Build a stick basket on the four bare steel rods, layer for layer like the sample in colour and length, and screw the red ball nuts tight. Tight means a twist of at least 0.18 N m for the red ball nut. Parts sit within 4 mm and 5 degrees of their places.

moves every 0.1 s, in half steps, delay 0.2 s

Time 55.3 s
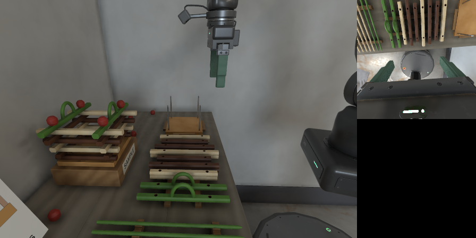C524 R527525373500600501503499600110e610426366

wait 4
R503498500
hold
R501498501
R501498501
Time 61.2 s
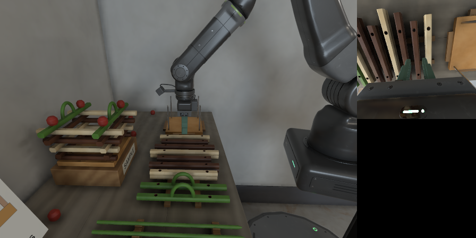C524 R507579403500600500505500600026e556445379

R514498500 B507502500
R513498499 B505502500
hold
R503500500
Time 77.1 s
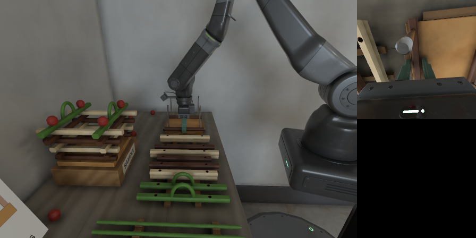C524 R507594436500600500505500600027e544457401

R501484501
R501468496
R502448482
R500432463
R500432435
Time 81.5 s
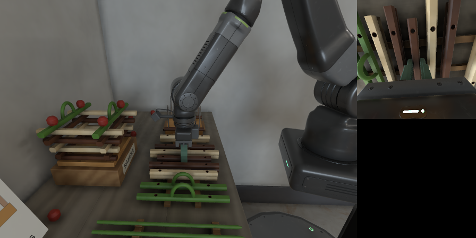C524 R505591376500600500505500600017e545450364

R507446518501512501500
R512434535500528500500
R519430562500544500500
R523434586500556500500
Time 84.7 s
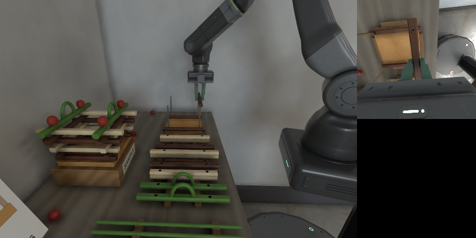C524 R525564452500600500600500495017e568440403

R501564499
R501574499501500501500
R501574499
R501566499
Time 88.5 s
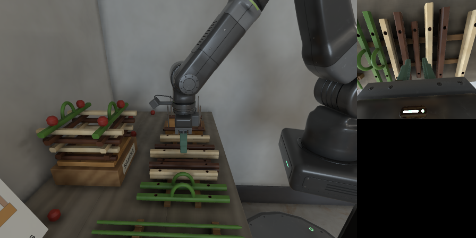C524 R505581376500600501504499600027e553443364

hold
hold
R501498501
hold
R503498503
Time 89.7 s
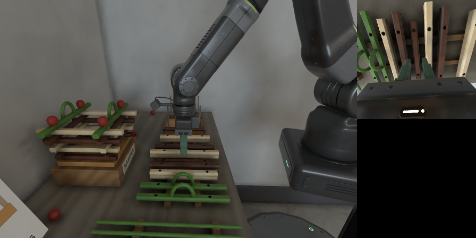C524 R505582377500600500505500600027e552444364

R503544500
R501550501
R501542501
R501526501
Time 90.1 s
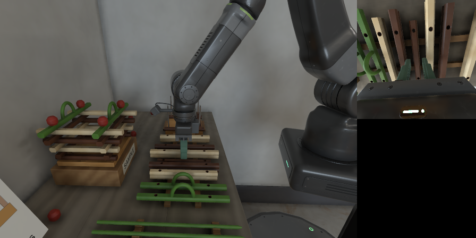C524 R505588377500600500505500600027e547448364

R503510500
R503502500
hold
R501498501500500500483
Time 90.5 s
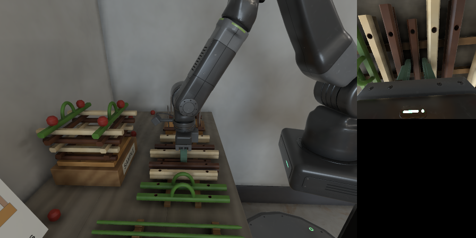C524 R505595377500600500505500600027e542452363

hold
hold
hold
hold
hold
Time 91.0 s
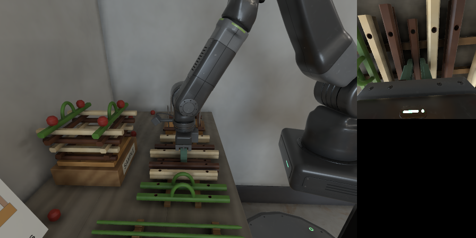C524 R505595377500600500505500600017e542452363

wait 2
R503482500
R501460501500502500500
R500432508500510500500
R497410520500522500500
R493406547500540500500
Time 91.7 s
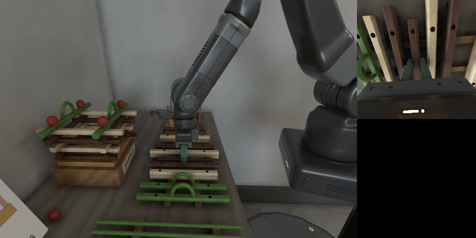C524 R505591377500600500505500600017e545449364

R488414576500554500500
R481428597500562500500
R479440607500566500500
R478450612500568500500
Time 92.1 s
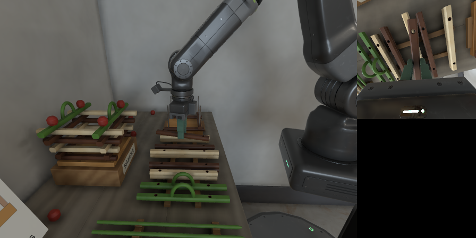C524 R503571387500600500533500594017e558440370

R479456613500570500500
R479466616500570500500
R478472617501570501500
R478480620503566500500
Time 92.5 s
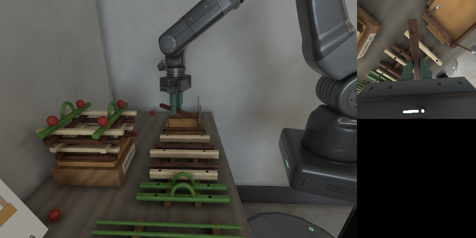C524 R499560411500600499577500564017e561439382

R478488620501562499500
R479504613500556500500
R481516600501546501500
R487524566501526501500
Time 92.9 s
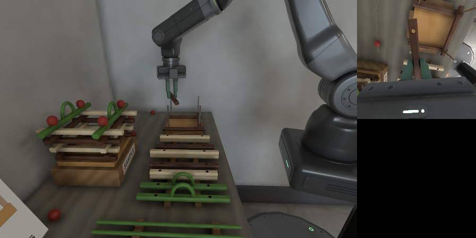C524 R493555438500600500598500518017e556445395

R494526531501510501500
R500516508
hold
hold
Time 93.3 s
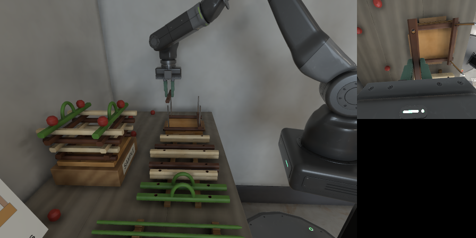C524 R490560454500600500600500495017e551452404

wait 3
R500498497
R501498496
hold
hold
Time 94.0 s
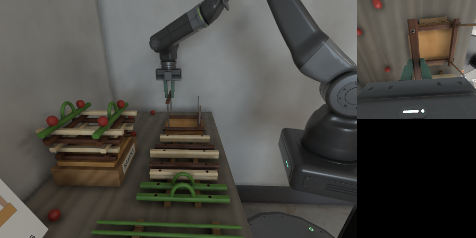C524 R490561454500600500600500495017e551452404

hold
R500506500
R500514500
R500518500
R501520499
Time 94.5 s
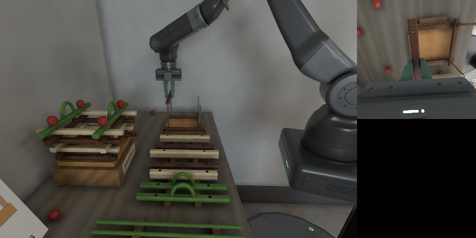C524 R490561454500600500600500495017e550452404

R501530499
R501546499
R501564499
R501576499
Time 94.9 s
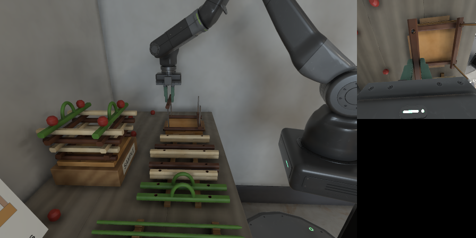C524 R490567454500600500600500495017e548455405

R501576499
R501566499
R501546499
R501526499
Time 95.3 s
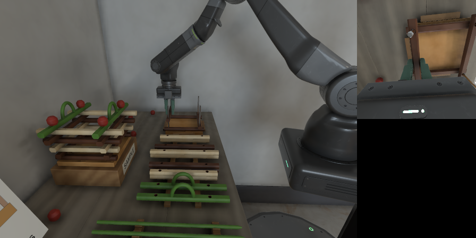C524 R490583454500600500600500495017e542462408

R501510499
hold
R501500499
hold
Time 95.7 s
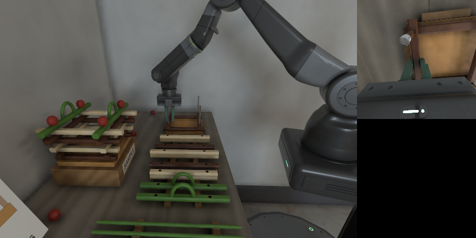C524 R490590454500600500600500495017e539466410

R501500499500500500515
R501500499500500500510
hold
hold
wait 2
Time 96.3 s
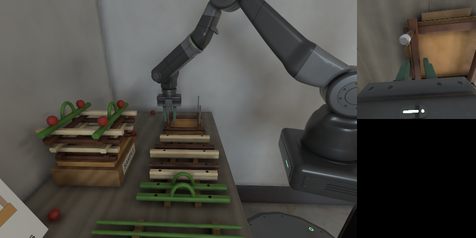C524 R490591454500600500600500495029e539466410

R501496499
R501480499
R501460499500496500500
R503426497500484500500
R504398493500468500500
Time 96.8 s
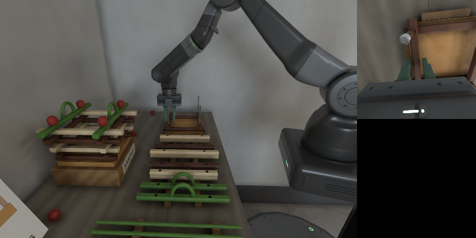C524 R490589454500600500600500495027e540465410

R510392476500446500500
R519404456500430500500
R526428435501424499500
R532454421501424499500
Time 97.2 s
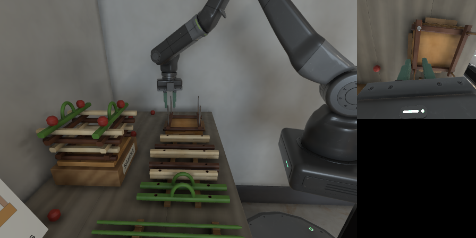C524 R491569452499600500598501520027e548454404

R535482415499424499500
R537504413499422499500
R536524411500422500500
R536540414500424500500
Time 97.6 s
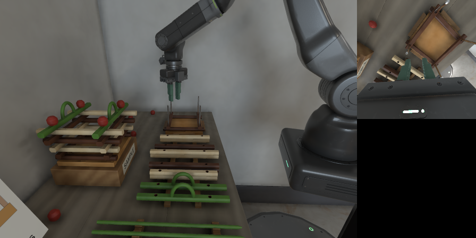C524 R497559435500600500570500571027e558443393

R532562424500430500500
R526574438500442500500
R517564463499466499500
R507544487
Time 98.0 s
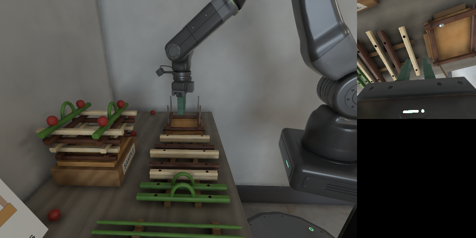C524 R505568417500600501519500598027e559441385

R503522500
R503506500
hold
hold
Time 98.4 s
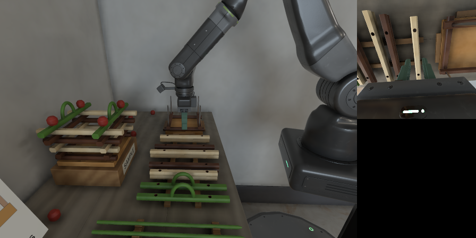C524 R507579412500600500504500600027e553445385

hold
hold
hold
R501498501
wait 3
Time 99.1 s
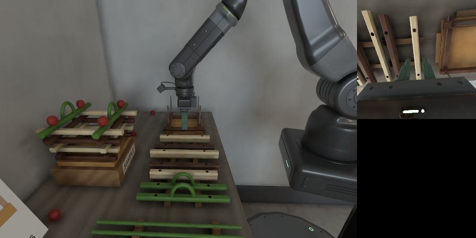C524 R507579412500600500504500600027e553445385

R503514500
R503530500
R501544501
R501550501
R501542499
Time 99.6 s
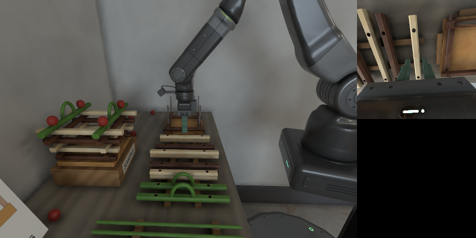C524 R507583412500600500504500600027e551447385

R501526499
R501510499
R503502500
hold
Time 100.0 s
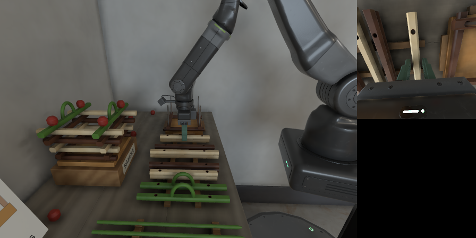C524 R507591412500600500504500600027e544452387

R503498500501500501482
hold
hold
R500500500
hold
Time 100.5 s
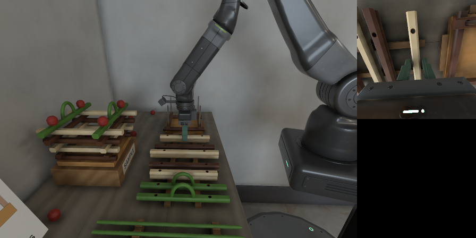C524 R507591412500600500504500600027e544452387

hold
hold
hold
hold
hold
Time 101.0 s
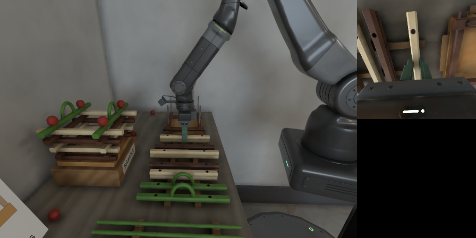C524 R507592413500600500504500600017e544452387

R501482499
R501462501
R503432506
R501408516
R503398537
R504400558
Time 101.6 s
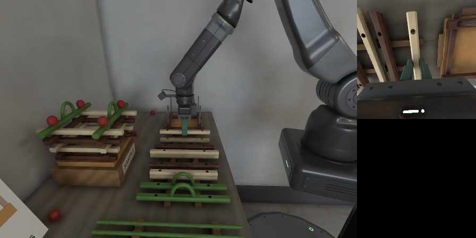C524 R507583413500600501504499600017e550447386

R502414579
R502430593
R505448605
R505460610
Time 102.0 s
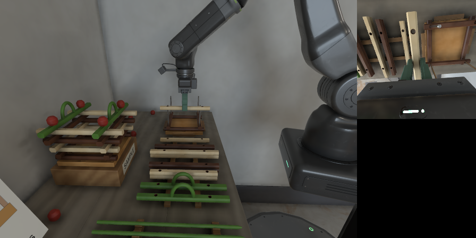C524 R507562425499600500504500600017e563439388

R503478615
R505494616
R503514609
R504530592
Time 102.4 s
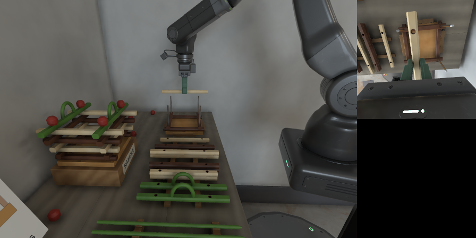C524 R508553450500600500504500600017e564441399

R502536557
R501530524
R500516506
hold
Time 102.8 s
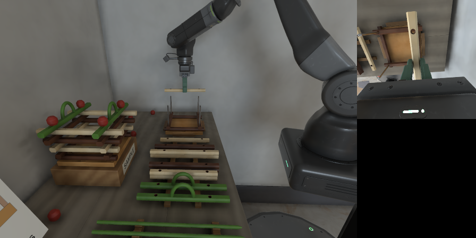C524 R509559470500600500504500600017e560449411

hold
R503498497
R503500497
R500506497
R500514497
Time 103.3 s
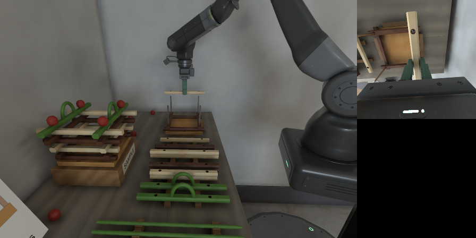C524 R509561471500600500504500600017e559450413

R500520497
R501526499
R501546499
R501566499
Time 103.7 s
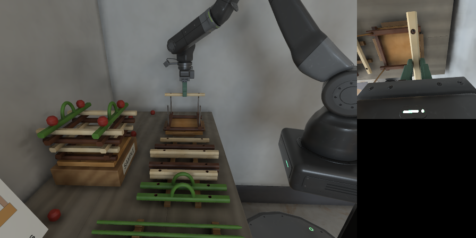C524 R508564471500600500504500600017e558451413

R501576499
R501576499
R501556499
R501532499
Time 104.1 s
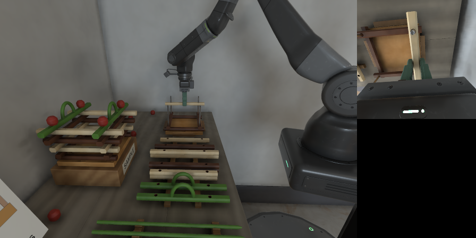C524 R508578471500600500504500600017e553458417

R501512499
hold
R500498497
hold
